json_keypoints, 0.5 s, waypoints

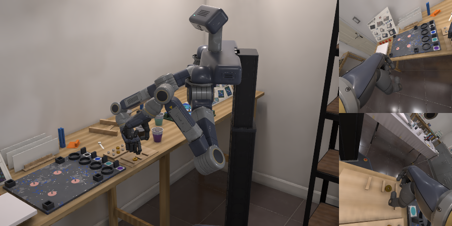R 408 49 44, 0 0 -100, -66 75 0, 22, tips 16 21 106, 17 73 108, 6 43 74, -10 40 66, -21 39 59. L 322 381 273, 0 0 -100, -100 0 0, 15, tips 17 -26 107, 17 -68 108, 6 -44 74, -10 -40 66, -21 -39 60. Base. Camera 24 1741 934, 11 -92 -36, -99 -12 0
{"right": {"points": [408.2, 48.7, 164.0, 422.1, 33.4, 43.9, 394.4, 64.8, 44.0], "thumb": [16.5, 21.1, 106.4], "index": [16.7, 72.7, 108.1], "middle": [6.4, 43.3, 74.2], "ring": [-9.8, 40.2, 65.8], "little": [-21.4, 39.5, 59.1]}, "left": {"points": [322.0, 381.4, 393.4, 304.4, 380.9, 273.4, 339.5, 381.0, 273.4], "thumb": [17.5, -25.9, 106.6], "index": [17.1, -68.3, 107.6], "middle": [6.3, -43.6, 73.8], "ring": [-9.5, -40.0, 65.8], "little": [-20.9, -38.8, 59.7]}, "base": [0.0, 0.0, 0.000]}

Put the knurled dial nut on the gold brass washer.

{"right": {"points": [406.4, 46.9, 120.5, 420.3, 31.7, 0.5, 392.7, 63.0, 0.5], "thumb": [16.4, 20.6, 106.2], "index": [16.1, 72.4, 107.9], "middle": [6.5, 43.3, 74.3], "little": [-21.1, 39.4, 59.1]}, "left": {"points": [322.1, 381.2, 393.4, 304.1, 380.8, 273.4, 340.0, 380.9, 273.4], "thumb": [17.4, -25.6, 106.6], "middle": [6.3, -43.8, 73.3], "ring": [-9.6, -39.9, 65.7], "little": [-20.6, -38.8, 59.7]}, "base": [-0.1, 0.0, 0.000]}
